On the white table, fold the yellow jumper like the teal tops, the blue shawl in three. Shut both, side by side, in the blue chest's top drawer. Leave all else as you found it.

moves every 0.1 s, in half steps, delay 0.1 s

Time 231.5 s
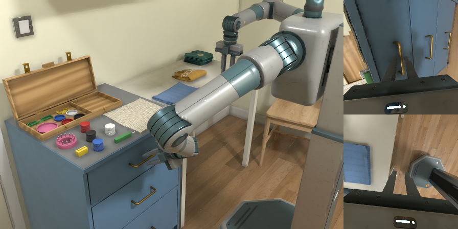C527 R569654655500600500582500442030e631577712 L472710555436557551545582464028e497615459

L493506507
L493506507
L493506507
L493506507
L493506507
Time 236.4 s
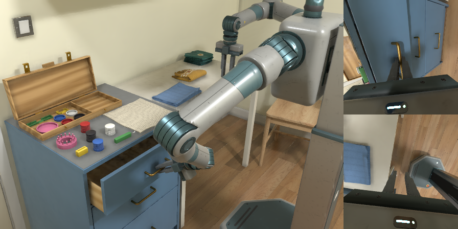C527 R569654655500600500582500442030e631577712 L487714542436557551544582464010e503617452

L537498473
L537498473
L537498473
L537498473
L537498475
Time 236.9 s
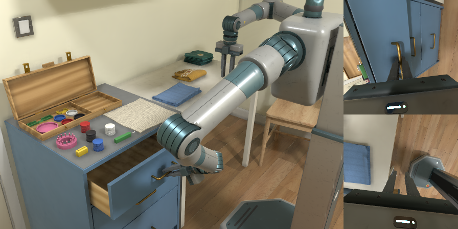C527 R569654655500600500582500442030e631577712 L494714536436557551544582464010e505617449

L537496475
L537496475
L537496475
L537496475
L537496475
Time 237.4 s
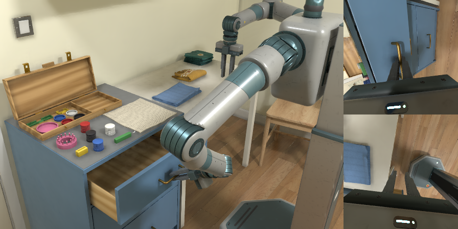C527 R568654655500600500582500442030e631577712 L502714530436557551544582464010e508617447

L537496475
L537496475
L537496475
L537496475
L539496475
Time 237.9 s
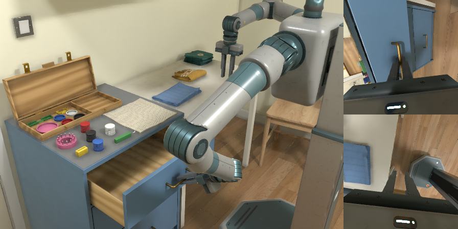C527 R568654655500600500582500442030e631577712 L509714524436557551544582464010e510618444

L539496475
L539496475498500498500
L537496475
L537496477
L532496480
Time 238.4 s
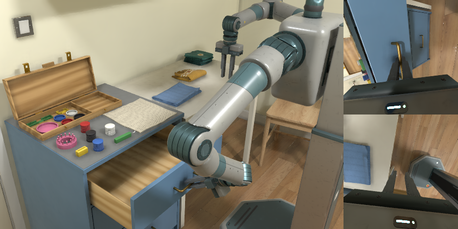C527 R568654655500600500582500442030e631577713 L517714518436558551545582464010e513618442

L525496487
L515496494
hold
L506496501
hold
hold
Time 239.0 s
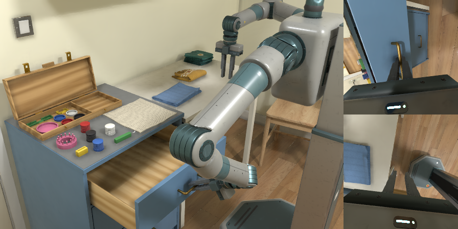C527 R568654655500600500582500442030e631577713 L519714515436558551545582464010e514619442

L506496501
L510496499
L514496496
L515496494
L515496494
L515496494
